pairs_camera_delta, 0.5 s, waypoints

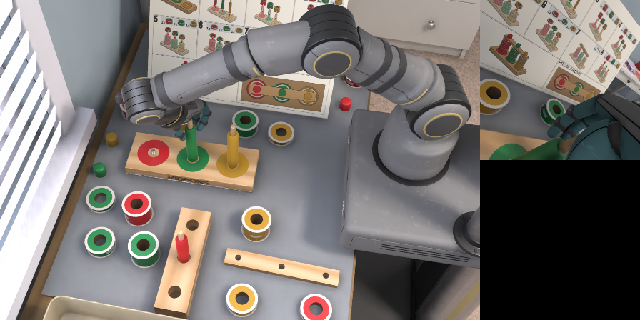R -98 -59 1192, -3 57 82, 69 -59 42, 26, tips 12 19 104, 21 58 106, 5 58 105. Base. Camera 1848, 2 -56 -83

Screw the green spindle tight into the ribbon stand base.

position x=+0 y=+0 z=-1 rotation rx=+1.7 ry=-40.1 rz=-58.3 grip=+5 thumb thumb_x=+1 thumb_y=-2 thumb_z=+0 index index_x=+0 index_y=+3 index_z=+0 middle middle_x=+0 middle_y=+3 middle_z=+0 | base forward=+0 left=+0 turn_left=+0.0
